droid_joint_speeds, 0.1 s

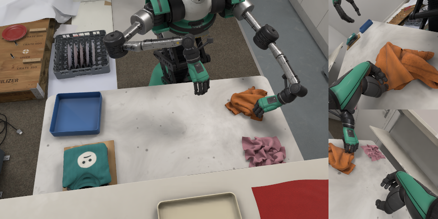R joints 110 59 -76 124 71 -81 54, 524 -145 186, 0 0 -100, 98 18 0, 40, tips 15 20 124, 21 74 125, 4 74 125, -13 75 121, -28 77 109. L joints 94 17 -63 29 100 -94 -97, 659 157 20, 0 1 -100, 30 95 1, 4, tips 15 -38 124, 21 -56 125, 4 -56 125, -12 -57 122, -27 -59 109. Torso joints 123. Base. Camera 1124 -543 1093, -50 19 -85, 33 94 2

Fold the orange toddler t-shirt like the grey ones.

[0.00, 0.00, 0.00, 0.00, 0.00, 0.00, 0.00, 0.59, 0.000, 0.000, 0.000, 0.000, 0.000, 0.000, 0.000, 0.000, 0.000, 0.000, 0.000, 0.000, 0.000, 0.000, 0.000, 0.00, 0.01, 0.00, 0.02, 0.00, 0.00, 0.01, 1.00, 0.009, -0.111, -0.041, -0.006, 0.044, -0.017, 0.000, 0.027, -0.018, 0.000, 0.025, 0.000, -0.001, 0.025, 0.000, 0.000, 0.000, 0.000, 0.00]
